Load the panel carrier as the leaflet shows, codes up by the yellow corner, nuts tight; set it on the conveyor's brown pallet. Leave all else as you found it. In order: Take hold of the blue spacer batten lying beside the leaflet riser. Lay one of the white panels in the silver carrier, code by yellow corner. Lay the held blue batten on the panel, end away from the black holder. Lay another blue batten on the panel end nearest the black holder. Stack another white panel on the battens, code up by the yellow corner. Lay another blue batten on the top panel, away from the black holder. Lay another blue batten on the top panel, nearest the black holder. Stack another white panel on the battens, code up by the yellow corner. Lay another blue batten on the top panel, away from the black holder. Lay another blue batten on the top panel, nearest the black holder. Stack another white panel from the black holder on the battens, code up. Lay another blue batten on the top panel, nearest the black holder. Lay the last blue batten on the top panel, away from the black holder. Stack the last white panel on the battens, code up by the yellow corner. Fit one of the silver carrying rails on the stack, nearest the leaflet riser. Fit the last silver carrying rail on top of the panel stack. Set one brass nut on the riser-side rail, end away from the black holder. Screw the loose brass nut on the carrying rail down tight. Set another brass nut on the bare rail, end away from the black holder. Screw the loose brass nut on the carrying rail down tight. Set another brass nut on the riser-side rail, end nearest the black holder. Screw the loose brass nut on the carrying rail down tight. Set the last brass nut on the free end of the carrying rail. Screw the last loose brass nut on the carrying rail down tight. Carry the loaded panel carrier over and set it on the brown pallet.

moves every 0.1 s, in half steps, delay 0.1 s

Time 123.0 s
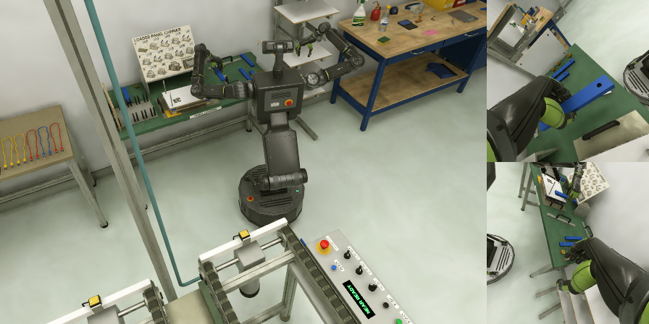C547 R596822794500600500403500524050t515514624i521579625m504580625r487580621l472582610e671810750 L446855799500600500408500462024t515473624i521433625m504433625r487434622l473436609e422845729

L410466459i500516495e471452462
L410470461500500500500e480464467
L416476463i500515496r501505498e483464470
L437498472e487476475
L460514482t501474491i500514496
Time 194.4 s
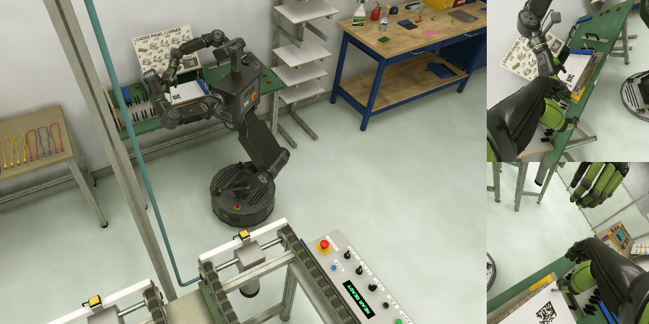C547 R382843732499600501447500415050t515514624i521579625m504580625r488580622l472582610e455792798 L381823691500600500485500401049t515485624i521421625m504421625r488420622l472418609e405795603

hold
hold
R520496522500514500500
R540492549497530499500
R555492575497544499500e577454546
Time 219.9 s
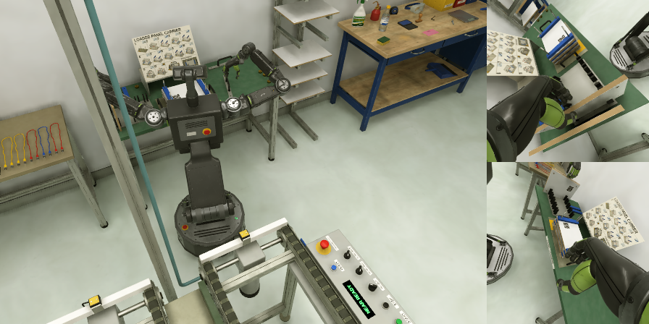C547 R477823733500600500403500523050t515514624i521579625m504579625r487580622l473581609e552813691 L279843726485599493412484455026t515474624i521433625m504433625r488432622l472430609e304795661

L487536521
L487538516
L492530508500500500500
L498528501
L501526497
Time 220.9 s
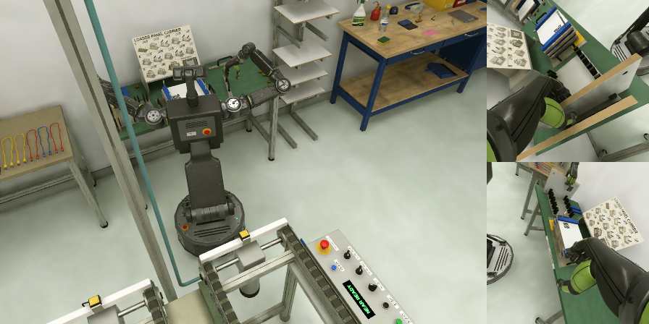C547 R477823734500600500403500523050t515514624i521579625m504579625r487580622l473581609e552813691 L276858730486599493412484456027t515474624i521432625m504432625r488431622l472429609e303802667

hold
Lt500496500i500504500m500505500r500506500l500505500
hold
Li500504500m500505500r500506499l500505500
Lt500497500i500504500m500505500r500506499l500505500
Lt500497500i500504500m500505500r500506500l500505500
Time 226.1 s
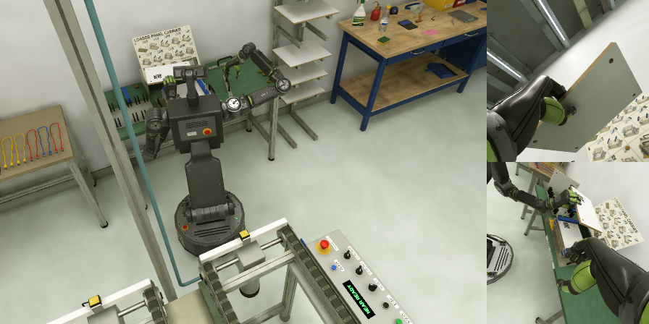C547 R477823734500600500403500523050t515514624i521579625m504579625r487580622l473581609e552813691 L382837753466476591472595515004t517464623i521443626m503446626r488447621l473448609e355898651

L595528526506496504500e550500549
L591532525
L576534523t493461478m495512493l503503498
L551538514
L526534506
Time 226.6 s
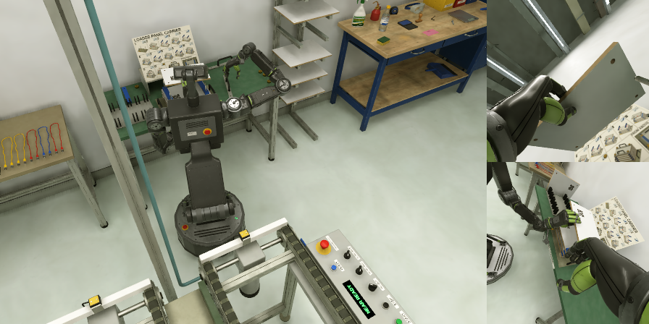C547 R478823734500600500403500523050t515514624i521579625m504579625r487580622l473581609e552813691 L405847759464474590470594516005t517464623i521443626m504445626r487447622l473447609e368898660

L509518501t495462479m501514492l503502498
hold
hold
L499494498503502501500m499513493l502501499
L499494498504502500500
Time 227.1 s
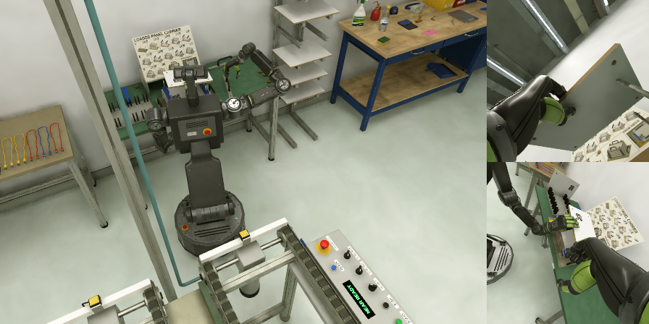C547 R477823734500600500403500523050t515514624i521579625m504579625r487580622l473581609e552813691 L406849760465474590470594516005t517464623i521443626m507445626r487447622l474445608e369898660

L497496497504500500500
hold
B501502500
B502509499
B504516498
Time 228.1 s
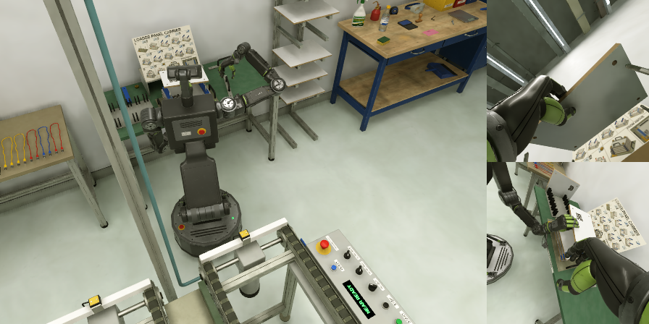C547 R472823734500600500403500524050t515514624i521579625m504579625r487580622l473581609e546813691 L401849760465473590470594517005t516464623i521443626m506445626r487446622l474444608e363898661

hold
hold
hold
Lt495462480m498514492r501506497l500502499
L501494497
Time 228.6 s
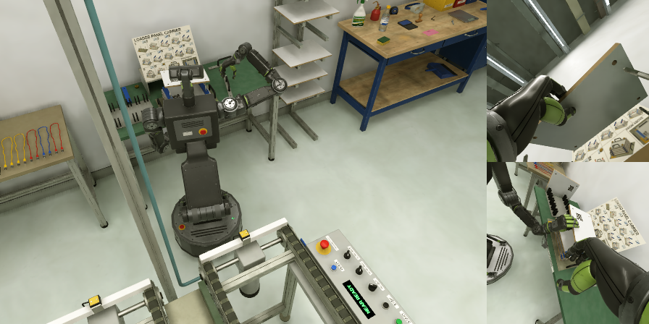C547 R472823734500600500403500524050t515514624i521579625m504579625r487580622l473581609e546813691 L400850760465473590470594517005t516464623i521443626m505445626r487446622l474444608e363898661

hold
L498500496504498498500
L498512494507492495500
L500520494508486494500
L501520493508486494500e525498509
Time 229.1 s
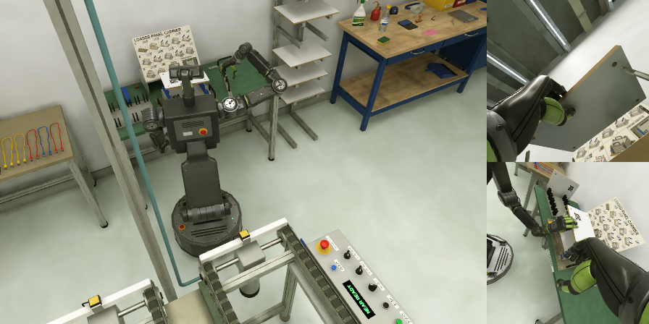C547 R472823734500600500403500524050t515514624i521579625m504579625r487580622l473581609e546813691 L401852760460472587472595517005t515465624i521444626m500446625r487446622l473444608e366898661

L502516495507488495500e517496510
L500506496m505514492r501505498e508496510
L498498496504498498500e500498506
Le500498504
Lm495512493r501506498
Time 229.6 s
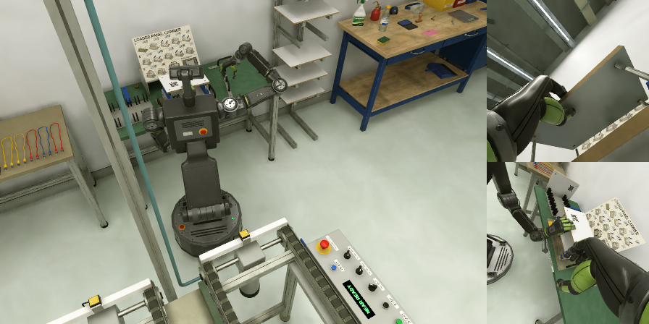C547 R472823734500600500403500524050t515514624i521579625m504579625r487580622l473581609e546813691 L401855759454471584474595518006t515466624i522445626m510445625r487446622l473444608e369898662

hold
L497494499503504497500e492498508
L497494497504506494500t499461479m501514493r501507497e489496511
hold
hold
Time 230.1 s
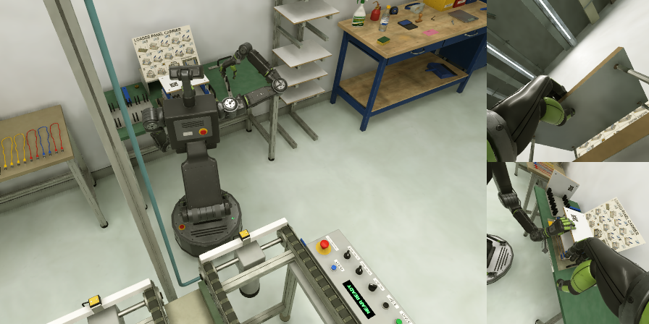C547 R472823734500600500403500524050t515514624i521579625m504579625r487580622l473581609e546813691 L401855759455472585478596519006t514466624i521444626m503445626r487446622l472443608e368897663

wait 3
L497494497
hold
L497494497
hold
L497496497
hold
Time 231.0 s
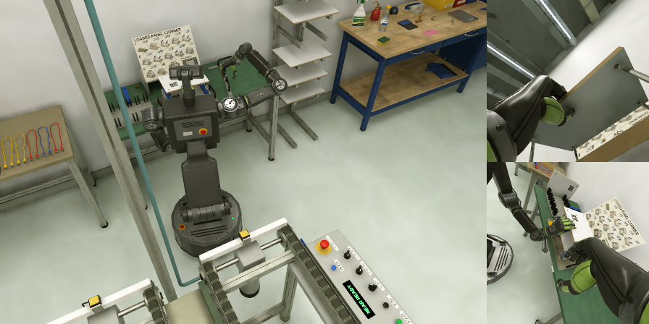C547 R472823734500600500403500524050t515514624i521579625m504579625r487580622l473581609e546813691 L401855759455472585478596519006t514466624i521444626m504445626r487446622l472443608e367897663

L499496498505500502500
L501498497507502501500t501461480l501503499
hold
L501496497504502500500
hold
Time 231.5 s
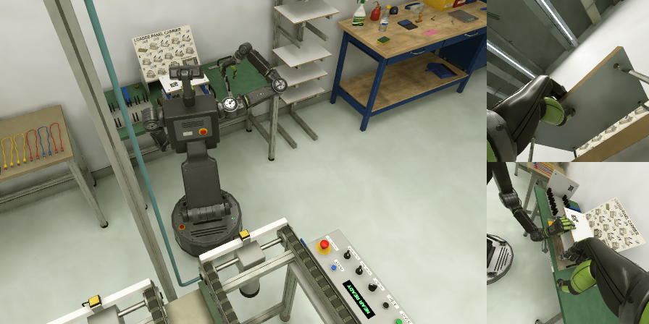C547 R472823734500600500403500524050t515514624i521579625m504579625r487580622l473581609e546813691 L401855759456470585478595522006t514466624i521444626m504446626r487446622l472444608e367897664

L499496498
hold
hold
L499498498501500502500
L499500498
L498500496502498504500
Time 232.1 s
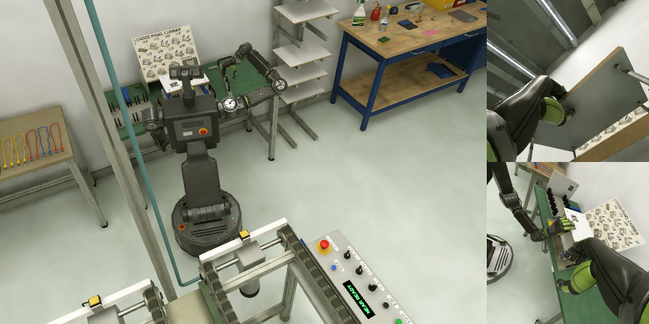C547 R472823734500600500403500524050t515514624i521579625m504579625r487580622l473581609e546813691 L401855759457471585478595521006t514466624i521444626m504446626r487446622l472444608e367897664

L497502497
L497504499503500501500
L499506498
L498506496
L498504496
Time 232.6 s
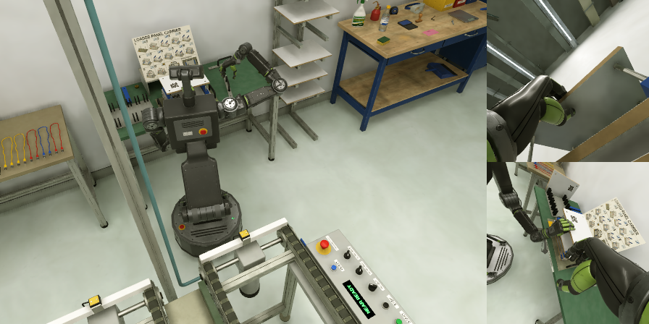C547 R472823734500600500403500524050t515514624i521579625m504579625r487580622l473581609e546813691 L401857759456470585477595521006t514466624i521444626m504446626r487446622l472444608e367897664

hold
hold
L497494499497500499500
L497494499493502499500
L497504499495500498500
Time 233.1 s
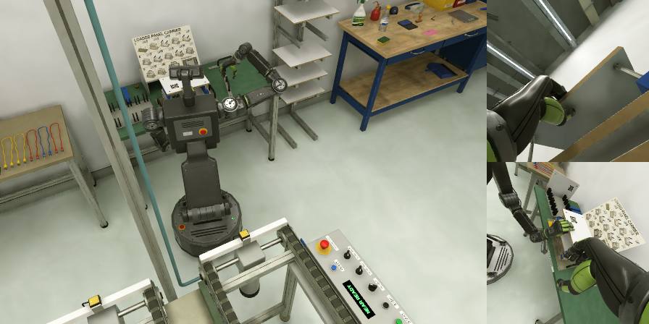C547 R472823734500600500403500524050t515514624i521579625m504579625r487580622l473581609e546813691 L401858759456473586478596519006t514466624i521444626m504446626r487446622l472444608e367898662

L497518499t502461480i498527485m501513493r501507497l502503499
L497526499e497498503
L497524499e495498504
L497512499e497498503
Le497500503
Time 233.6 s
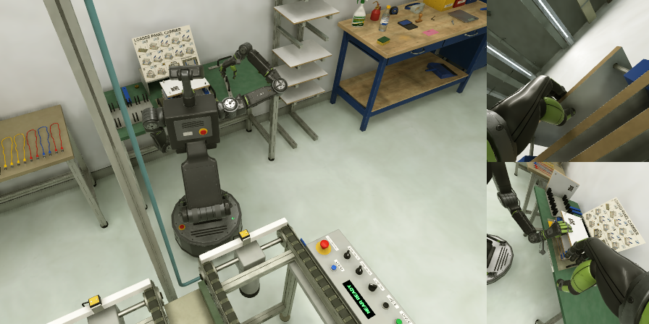C547 R472823734500600500403500524050t515514624i521579625m504579625r487580622l473581609e546813691 L401864759456475586478596516006t514465624i521444626m503446626r487447622l472444608e368898662

hold
hold
L498510496500500500500
L498524496499500498500
L498518496499500498500
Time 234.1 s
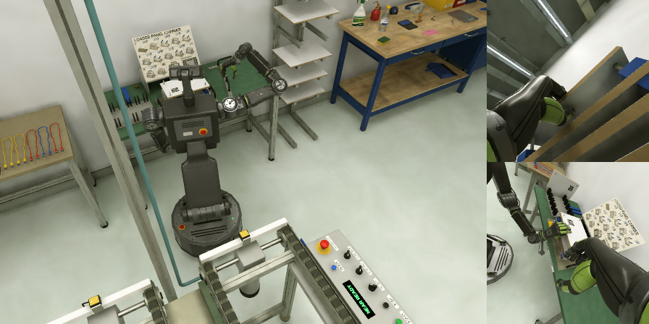C547 R472823734500600500403500524050t515514624i521579625m504579625r487580622l473581609e546813691 L401868759456477587479597515006t515466624i520444626m503446626r487447622l472445608e368898661

hold
hold
hold
L498502496492500497500t501470487i499522489m502510495r501505498l501502500
L498500496482500492500t500489497i500508497m501503498r500502499l500501500e497504486
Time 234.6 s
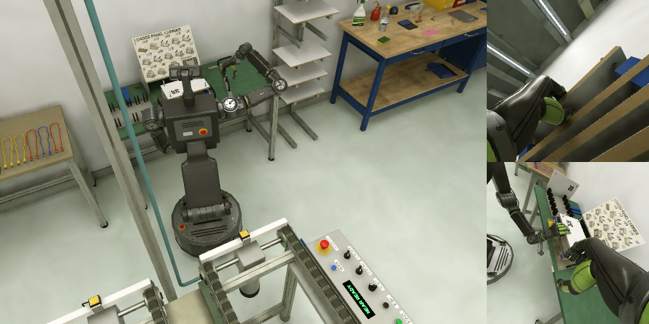C547 R472823734500600500403500524050t515514624i521579625m504579625r487580622l473581609e546813691 L401868759455482588481598511006t515466624i520444626m504446626r487447622l473445608e369899660

L498498496479500491500t500501500i500499500m499499500r500499500l500499500e492502492
L498494496481500491500t500502500i500496500m499497500r500496500l500498500
L498494496478500488500t500503499i500494500m499494500r500495500l500494500e508506484
L498496496472500485500t500502499i500494500m500492500r500491500l499492501e505504487
L499498498468500485500l500493501e509502490
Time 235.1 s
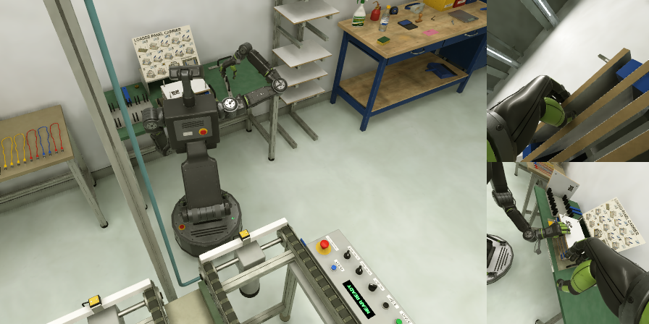C547 R472823734500600500403500524050t515514624i521579625m504579625r487580622l473581609e546813691 L401870759455508589492599488020t515474625i521439626m503440625r487441622l472440609e370900656

L499500498471500486500t499496499m501497500e512502493
L500504496476500490500m501500500e508502494
L501508493484500492500t499494500l500499500e505500496
L506508482491500495500t500494500i500501500e497500497
L511506469e494502492
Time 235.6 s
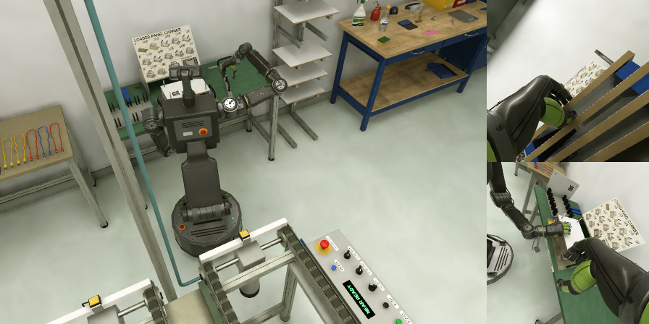C547 R472823734500600500403500524050t515514624i521579625m504579625r487580622l473581609e546813691 L402872758457529585501595469017t514470624i521437626m504438625r487437622l472436609e371900655

L516502461
L517496456500500500500t500498499
L521494450
L523496450t500499499
L512498467
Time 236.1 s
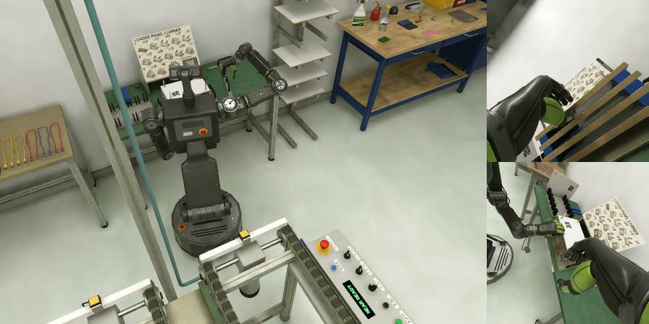C547 R472823734500600500403500524050t515514624i521579625m504579625r487580622l473581609e546813691 L407872746457529585501595468015t515467624i521438626m504438625r487437622l472435609e372901647

Lt500501501
hold
hold
hold
hold
hold
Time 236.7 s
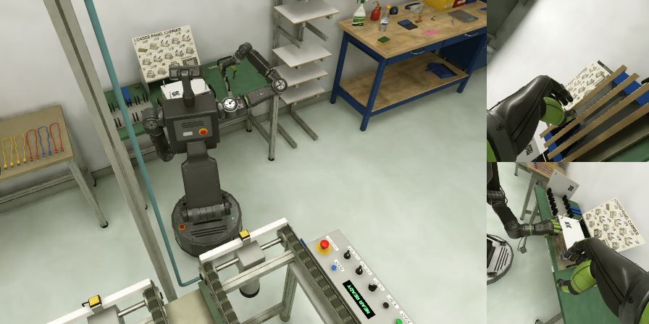C547 R472823734500600500403500524050t515514624i521579625m504579625r487580622l473581609e546813691 L408872745457529585501595468016t515469625i521438626m504438625r487437622l472435609e372901646

L498500501
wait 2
L499498498
hold
L499482498t500511500i500489500m500489500r500490500l500489500e493498516
L497452499t500517500i500483500m500484500r500483500l500487500e488496533
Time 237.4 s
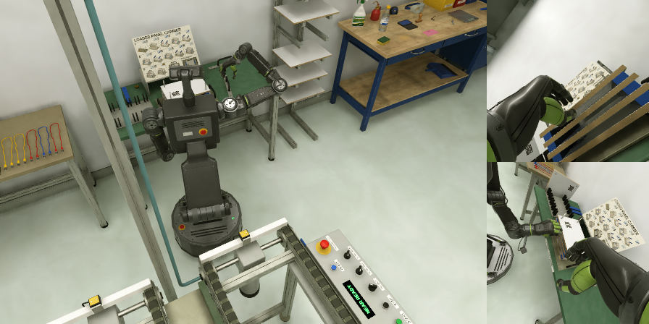C547 R472823734500600500403500524050t515514624i521579625m504579625r487580622l473581609e546813691 L408871745457529585501595468020t515471625i521436626m504435625r487435622l472433609e372901648

L502426510507508506500m500485500l500487500e485492543
L509414527516518513500l500491500e474488552
L510412539525526518500
L510412546530532520500
L512420545527536523500
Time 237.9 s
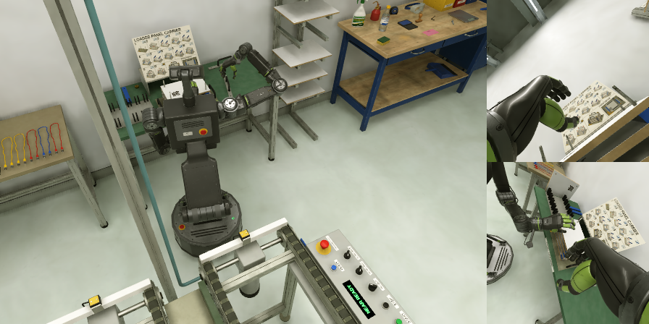C547 R472823734500600500403500524050t515514624i521579625m504579625r487580622l473581609e546813691 L411848753470509595485598486049t515485625i521421626m504421626r487420622l472418610e363897663

L511434543522540528500
L508448536517542530500
L502456532510542530500
L494464528505542533500e404436546
L487470525498542533500
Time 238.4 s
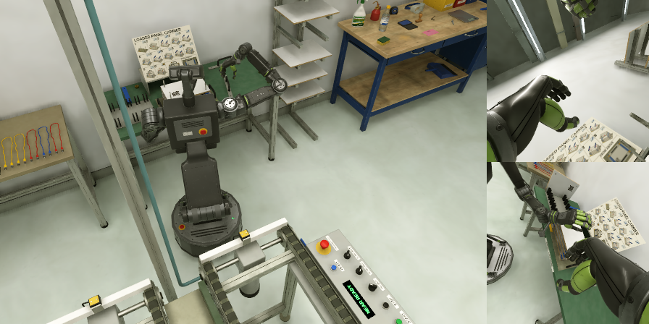C547 R472823734500600500403500524050t515514624i521579625m504579625r487580622l473581609e546813691 L415834764508493599457590510050t515486625i521421626m504421626r487420622l472418610e340884678

L473478520490540534500
L460480514484536535500
L448480504478532535500
L438482495471528534500
L427482487465524532500
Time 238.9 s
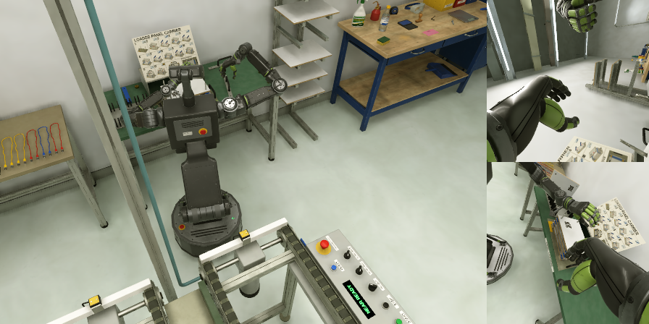C547 R472823734500600500403500524050t515514624i521579625m504579625r487580622l473581609e546813691 L405830767538517591434574514050t515486625i521421626m504421626r487420622l472418610e311854682

L422480478462518529500
L417478467459512528500
Re500500500 L415478457456508525500e452366436
L411478448453502524500e466392428
L412480439453498522500e476414426
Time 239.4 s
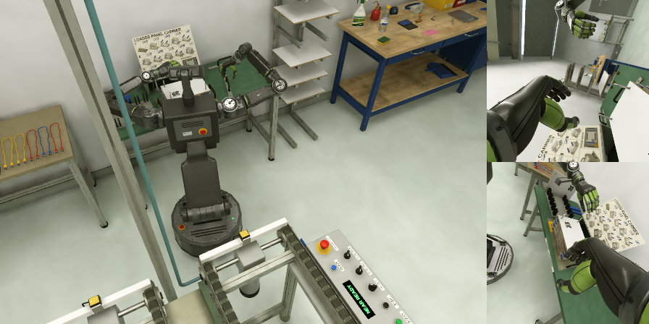C547 R472823734500600500403500524050t515514624i521579625m504579625r487580622l473581609e546813691 L383827757538559571418558496050t515486625i521421626m504421626r487420622l472418610e295817666

L418482432454496519500
L425482429456494518500
L430484425456490518500
L433486422457488518500
R499498498 L437486420459486517500
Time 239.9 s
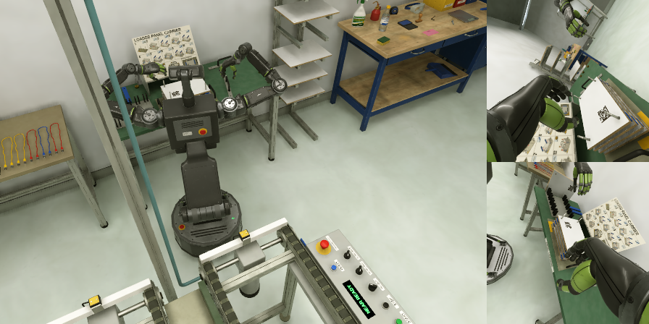C547 R472823734500600500403500524050t515514624i521579625m504579625r487580622l473581609e546813691 L361825736521588542412536469050t515486625i521421626m504421626r487420622l472418610e291807648

L439488419459484517500
L440488417461482516500e498494458
L443488415463482515500
L450490421465482514500
L456492430470484512500
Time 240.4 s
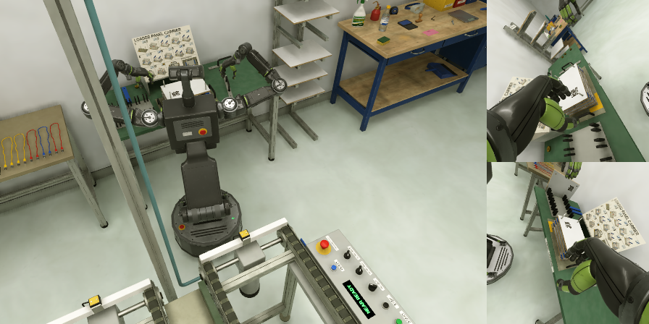C547 R472823734500600500403500524050t515514624i521579625m504579625r487580622l473581609e546813691 L344823713504599510417509446050t515486625i521421626m504421626r487420622l472418610e290808637

L469492450480488508500
L486494476489494505500
hold
L503498501
hold
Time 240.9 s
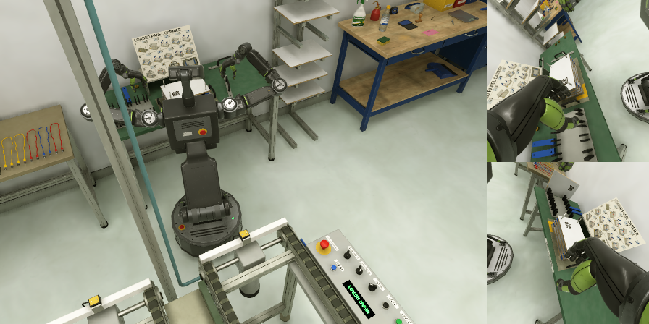C547 R472823734500600500403500524050t515514624i521579625m504579625r487580622l473581609e546813691 L340822706500600500420500440050t515486625i521421626m504421626r487420622l472418610e290809634

hold
hold
L502498499
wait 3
B500501502
L501498497 B502504509
B505509521
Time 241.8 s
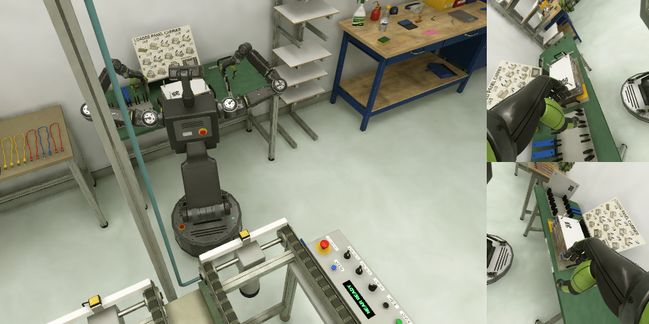C547 R471823734500600500403500523050t515514624i521579625m504579625r487580622l473581609e545813692 L340822706500600500420500440050t515486625i521421626m504420626r487420622l472418610e289809633

B507514533
B509518543
B511522552
B513526560
B514529566
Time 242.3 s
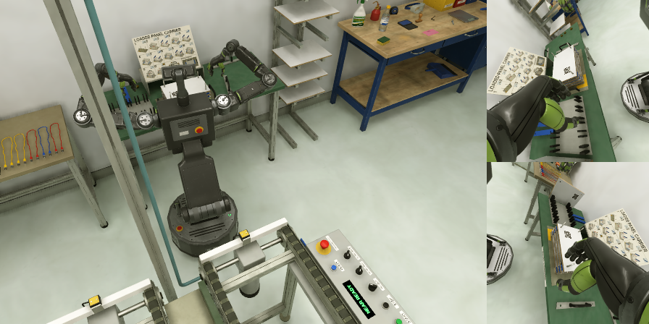C547 R446823743500600500400500508050t515514624i521579625m504579625r487580622l473581609e522813715 L320822695500600500430500429050t515486625i521421626m504421626r487420622l472418610e280809613

B514531572
B515533577
B515533578
B515533578
B515533576
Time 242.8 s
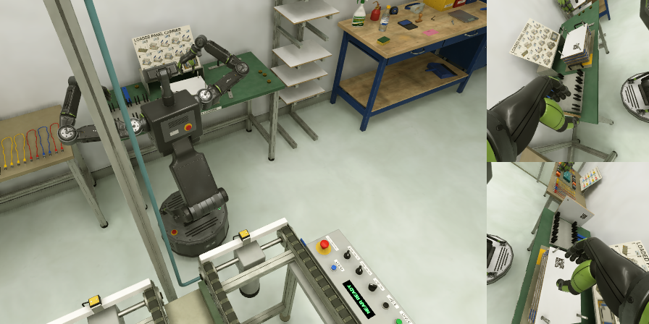C547 R396823748500600500402500480050t515514624i521579625m504579625r487580622l473581609e476813743 L289822667500600500453500412050t515486625i521421626m504421626r487420622l472418610e273809576

B515531572
B514529568
B512526562
B511523553
B509519544
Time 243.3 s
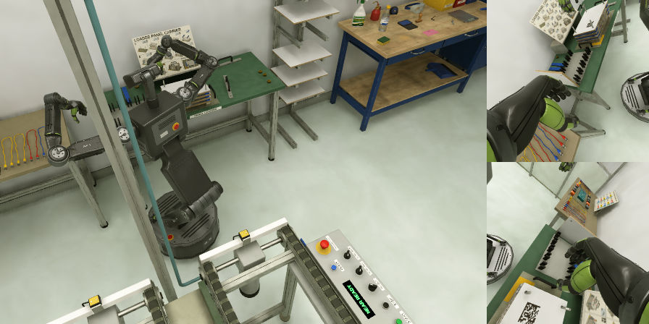C547 R351823740500600500410500456050t515514624i521579625m504579625r487580622l473581609e432813756 L268822634500600500477500403050t515486625i521421626m504421626r487420622l472418610e276809544

B507514533
B505509522
B503504511
hold
hold
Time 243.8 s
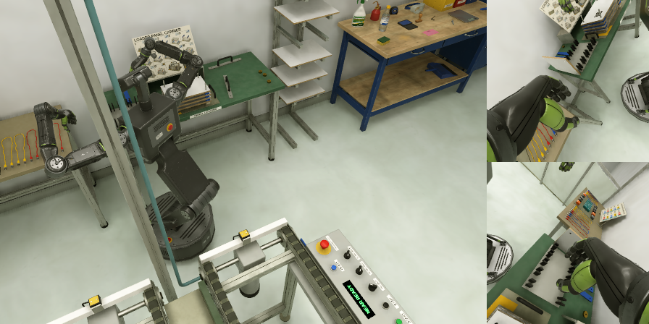C547 R336823734500600500415500448050t515514624i521579625m504579625r487580622l473581609e419813757 L263822621500600501486501401050t515486625i521421626m504421626r487420622l472418610e278809535

hold
hold
hold
R474514511503500501500
R451532527
